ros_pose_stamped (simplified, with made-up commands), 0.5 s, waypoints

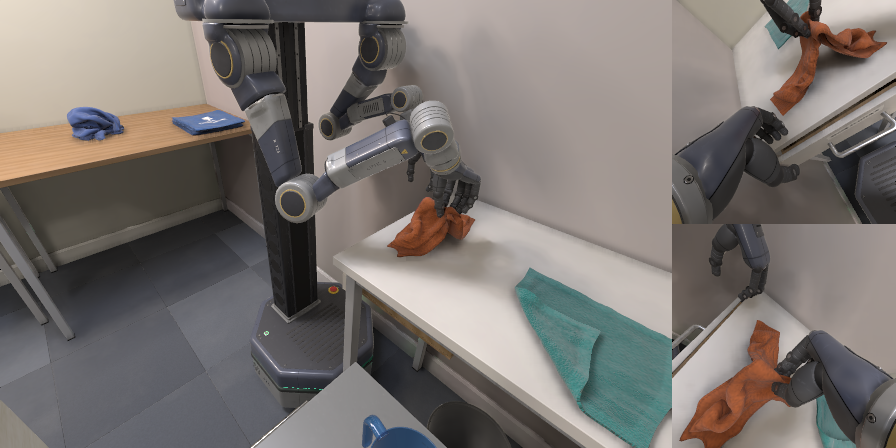R 435 61 954, 5 2 -100, 6 100 3, 5, tips 14 25 124, 22 44 123, 5 47 126, -13 47 122, -27 49 109. L 272 204 917, -8 0 -100, -100 0 8, 50, tips 15 -14 124, 21 -79 125, 4 -79 125, -13 -80 122, -28 -82 110. Base. Camera 728 -557 1313, -62 58 -54, 68 74 1
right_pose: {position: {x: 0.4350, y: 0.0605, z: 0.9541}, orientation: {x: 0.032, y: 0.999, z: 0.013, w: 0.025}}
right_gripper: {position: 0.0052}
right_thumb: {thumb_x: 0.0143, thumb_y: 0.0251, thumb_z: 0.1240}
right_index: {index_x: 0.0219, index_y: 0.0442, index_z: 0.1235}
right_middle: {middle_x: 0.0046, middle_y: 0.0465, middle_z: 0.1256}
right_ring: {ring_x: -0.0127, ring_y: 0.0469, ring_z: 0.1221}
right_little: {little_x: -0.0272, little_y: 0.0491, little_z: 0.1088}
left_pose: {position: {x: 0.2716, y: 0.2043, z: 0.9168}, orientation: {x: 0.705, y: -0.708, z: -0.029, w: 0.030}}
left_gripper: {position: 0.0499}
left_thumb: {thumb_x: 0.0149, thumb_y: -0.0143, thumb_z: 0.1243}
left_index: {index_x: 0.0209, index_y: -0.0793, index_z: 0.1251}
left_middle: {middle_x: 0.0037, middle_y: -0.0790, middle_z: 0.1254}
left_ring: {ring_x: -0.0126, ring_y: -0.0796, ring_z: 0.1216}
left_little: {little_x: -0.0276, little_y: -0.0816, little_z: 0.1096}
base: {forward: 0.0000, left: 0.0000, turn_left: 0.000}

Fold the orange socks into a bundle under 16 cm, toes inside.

right_pose: {position: {x: 0.4216, y: 0.0976, z: 1.0641}, orientation: {x: 0.008, y: 0.990, z: 0.001, w: 0.139}}
right_gripper: {position: 0.0000}
right_thumb: {thumb_x: 0.0166, thumb_y: 0.0437, thumb_z: 0.1189}
right_index: {index_x: 0.0200, index_y: 0.0375, index_z: 0.1209}
right_middle: {middle_x: 0.0048, middle_y: 0.0414, middle_z: 0.1229}
right_ring: {ring_x: -0.0127, ring_y: 0.0467, ring_z: 0.1220}
right_little: {little_x: -0.0279, little_y: 0.0495, little_z: 0.1087}
left_pose: {position: {x: 0.2717, y: 0.2044, z: 0.9165}, orientation: {x: 0.705, y: -0.708, z: -0.029, w: 0.031}}
left_gripper: {position: 0.0500}
left_thumb: {thumb_x: 0.0150, thumb_y: -0.0140, thumb_z: 0.1243}
left_index: {index_x: 0.0209, index_y: -0.0795, index_z: 0.1251}
left_middle: {middle_x: 0.0037, middle_y: -0.0791, middle_z: 0.1254}
left_ring: {ring_x: -0.0125, ring_y: -0.0791, ring_z: 0.1217}
left_little: {little_x: -0.0276, little_y: -0.0818, little_z: 0.1096}
